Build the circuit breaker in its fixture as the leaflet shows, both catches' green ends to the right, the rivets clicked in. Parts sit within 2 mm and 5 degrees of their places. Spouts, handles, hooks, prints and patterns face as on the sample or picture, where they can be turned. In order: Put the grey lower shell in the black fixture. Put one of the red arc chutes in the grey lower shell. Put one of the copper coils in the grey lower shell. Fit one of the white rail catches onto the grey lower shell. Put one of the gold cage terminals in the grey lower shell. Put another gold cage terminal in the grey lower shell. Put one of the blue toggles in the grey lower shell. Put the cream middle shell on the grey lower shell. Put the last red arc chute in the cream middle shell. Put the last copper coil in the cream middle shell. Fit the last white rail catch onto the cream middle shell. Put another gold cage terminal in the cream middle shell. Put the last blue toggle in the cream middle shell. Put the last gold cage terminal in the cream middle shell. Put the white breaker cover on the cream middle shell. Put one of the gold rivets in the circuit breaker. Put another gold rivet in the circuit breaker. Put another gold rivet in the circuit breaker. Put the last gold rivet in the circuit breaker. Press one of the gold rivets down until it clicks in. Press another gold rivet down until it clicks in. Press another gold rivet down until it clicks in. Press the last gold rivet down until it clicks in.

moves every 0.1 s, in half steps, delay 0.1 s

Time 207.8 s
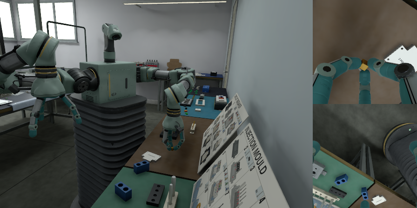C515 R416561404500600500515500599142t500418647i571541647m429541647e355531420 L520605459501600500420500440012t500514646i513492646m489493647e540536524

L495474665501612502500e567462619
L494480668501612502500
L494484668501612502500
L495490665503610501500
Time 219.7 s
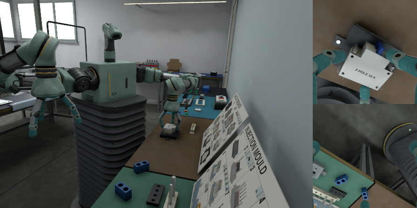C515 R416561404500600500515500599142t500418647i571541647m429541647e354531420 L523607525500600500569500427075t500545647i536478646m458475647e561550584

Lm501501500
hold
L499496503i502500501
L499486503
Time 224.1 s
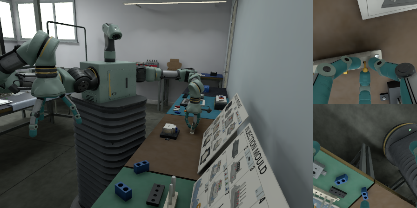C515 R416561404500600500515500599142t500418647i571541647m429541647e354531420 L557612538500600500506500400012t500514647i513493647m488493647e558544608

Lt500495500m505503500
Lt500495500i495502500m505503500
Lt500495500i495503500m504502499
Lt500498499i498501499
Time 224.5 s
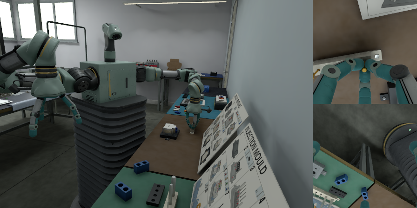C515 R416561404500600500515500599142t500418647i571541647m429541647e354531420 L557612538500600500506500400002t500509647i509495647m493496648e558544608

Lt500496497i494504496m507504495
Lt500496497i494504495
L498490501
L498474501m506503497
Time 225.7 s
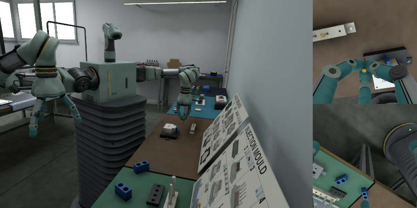C515 R416561404500600500515500599142t500418647i571541647m429541647e354531420 L538596529500600500506500400000t500508647i508496646m494497647e560537595

L372506445
L410520463
L449522480
hold
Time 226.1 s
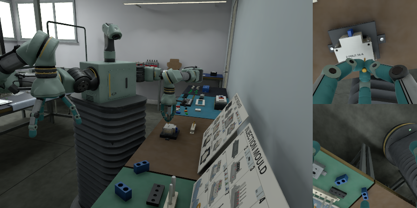C515 R416561404500600500515500599142t500418647i571541647m429541647e354531420 L517596519501600500505500400000t500508647i508496646m494497647e561539573

L493506500
hold
hold
hold
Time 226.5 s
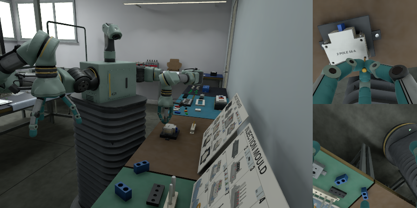C515 R417561404500600500515500599142t500418647i571541647m429541647e355531420 L514598517500600500506500400000t500508647i508496646m494497647e561541570

L498502504
L496508505
L496516505
L498520504
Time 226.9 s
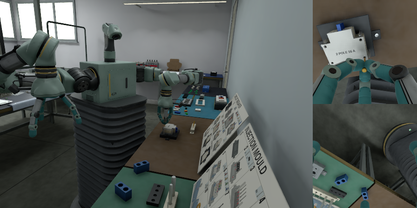C515 R416561404500600500515500599142t500418647i571541647m429541647e354531420 L514599517500600500506500400000t500508647i508496646m494497647e561542570

L499524503
L501524502
hold
L501508502500500500500
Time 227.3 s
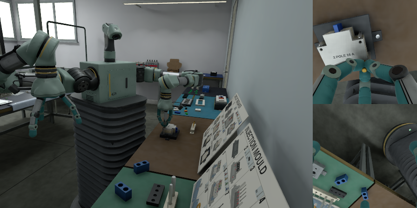C515 R416561404500600500515500599142t500418647i571541647m429541647e354531420 L514603517500600500506500400000t500508647i508496646m494497647e560544569

hold
hold
hold
Lt500497498i496503498m504502498
Lt500499499i499501499m501501499
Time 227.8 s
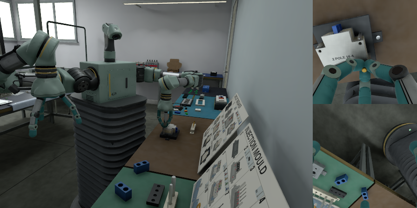C515 R416561404500600500515500599142t500418647i571541647m429541647e354531420 L514604517500600500506500400000t500508647i508496646m494497647e560545570

Lt500501500i501500500m499500500
Lt500502500i502499500m498499500
Lt500503500i503498500m497498500
Lt500504500i504498500m496498500
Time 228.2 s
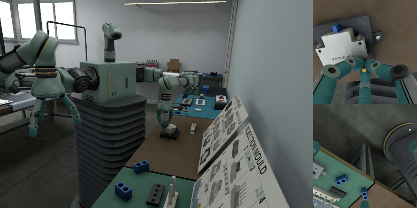C515 R416561404500600500515500599142t500418647i571541647m429541647e354531420 L514604517500600500506500400002t500509647i509495647m493496647e560545570

Lt500507500i506496500m492495500
Lt500506500i504497500
hold
Lt500502500i501499500
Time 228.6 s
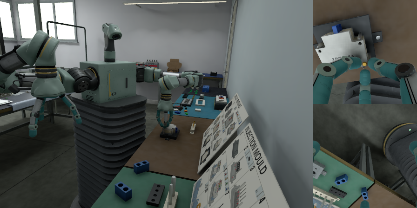C515 R416561404500600500515500599142t500418647i571541647m429541647e354531420 L514604517500600500506500400015t500516646i514492646m487493647e560545570

L499496503
L499484503
L500470504
L510460508
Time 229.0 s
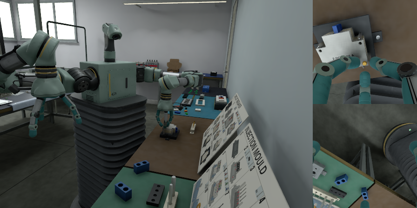C515 R416561404500600500515500599142t500418647i571541647m429541647e354531420 L514603517500600500506500400019t500517646i515492646m485491647e560545570

L525456517
L556464535
L588472555
L618484572
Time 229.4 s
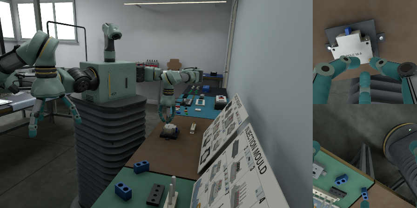C515 R416561404500600500515500599142t500418647i571541647m429541647e354531420 L519597520500600500506500400019t500517646i515491646m485491647e561540574

L633494581
L638504585
L638514585
L630526580
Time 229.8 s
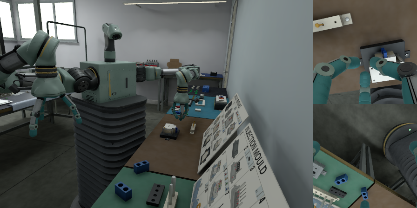C515 R417561404500600500515500599142t500418647i571541647m429541647e354531420 L539596532499600500506500400019t500517646i515491646m485491647e560537597

L619536573
L588540555
L557538537
L528526518
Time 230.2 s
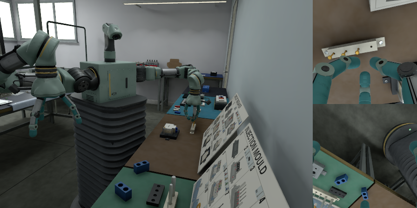C515 R417561404500600500515500599142t500418647i571541647m429541647e354531420 L557602543499600500506500400019t500517646i515491646m485491647e556539613

hold
hold
hold
hold
hold
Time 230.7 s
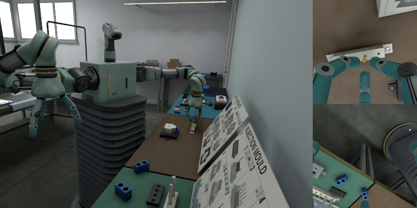C515 R416561404500600500515500599142t500418647i571541647m429541647e354531420 L560604544500600500506500400019t500517646i515491646m485491647e556540614

L498508504
L496518505
L496528505
L498530504
L499530503
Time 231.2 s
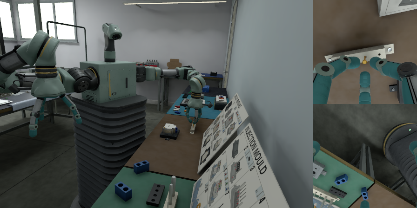C515 R416561404500600500515500599142t500418647i571541647m429541647e354531420 L560607545500600500506500400019t500517646i515491646m485491647e556541615

L499526503
L499518503
hold
hold
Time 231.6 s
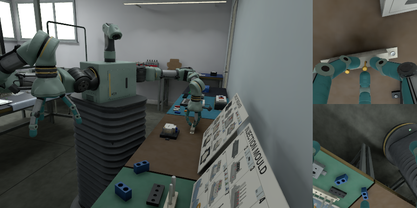C515 R417561404500600500515500599142t500418647i571541647m429541647e354531420 L560612545500600500506500400019t500517646i515491646m485491647e556544614

hold
hold
Lt500495500i496502500m505503500
hold
Lt500495500i496502500m505503499
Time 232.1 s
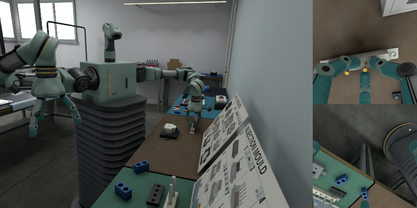C515 R416561404500600500515500599142t500418647i571541647m429541647e354531420 L560612545500600500506500400015t500515647i514492647m486492647e556544615

Lt500495500i496503500m506503499
Lt500495500i496503500m505503500
Lt500495500i496503500m504502500
Lt500495500i495502500m504503500
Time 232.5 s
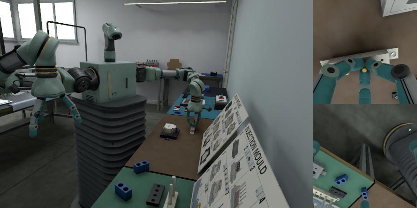C515 R416561404500600500515500599142t500418647i571541647m429541647e354531420 L560612545500600500506500400003t500509647i509495647m492496647e556544615

Lt500500499i495502500m502501500
Lt500497498i496502497m505503497
Lt500495497i495504495m507504495
L500492500i496503496
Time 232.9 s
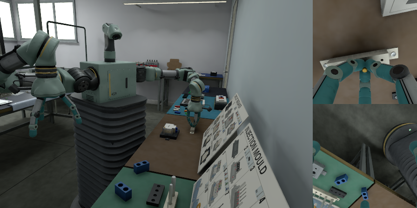C515 R416561404500600500515500599142t500418647i571541647m429541647e354531420 L560612545500600500506500400000t500508647i507496647m493496647e556544615

L500478500m505503497
L496460498t500496498
L490442495499502498500i495503497
L470434479500508500500
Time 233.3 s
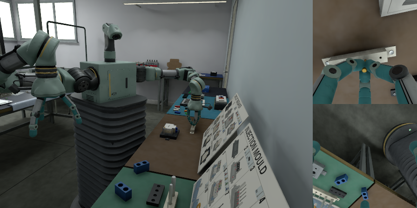C515 R417561404500600500515500599142t500418647i571541647m429541647e354531420 L560609545500600500506500400000t500508646i507496646m494497646e556543614

L444430458500516500500
L414438434500524500500
L395448418500528500500
L385462410500530500500
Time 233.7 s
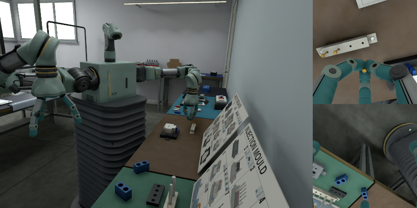C515 R417561404500600500515500599142t500418647i571541647m429541647e354531420 L551598537500600500497500400000t500508646i507496646m494497646e557538609

L380476406500532500500
L382488410500532500500
L392502417500528500500
L414512437499522503500
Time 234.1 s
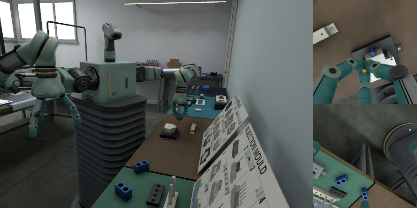C515 R416561404500600500515500599142t500418647i571541647m429541647e354531420 L532595522501600500480500402000t500508646i507496646m494497646e561536589

L443522460499514503500
L471520481498508501500
hold
L496504500
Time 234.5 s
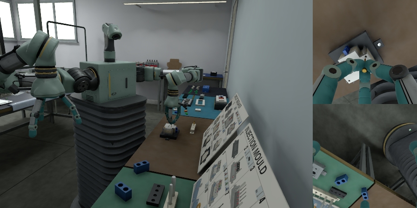C515 R416561404500600500515500599142t500418647i571541647m429541647e354531420 L523598515500600500472500404000t500508646i507496646m494497646e561538574

hold
hold
hold
L499504503
